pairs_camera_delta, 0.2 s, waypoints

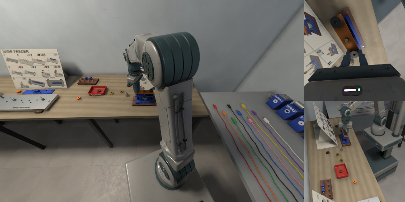R -98 -76 671, 0 68 73, -35 69 -64, 25. Camera 556, 0 -68 -73

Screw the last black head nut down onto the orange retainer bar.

position x=+0 y=+0 z=-1 grip=+15
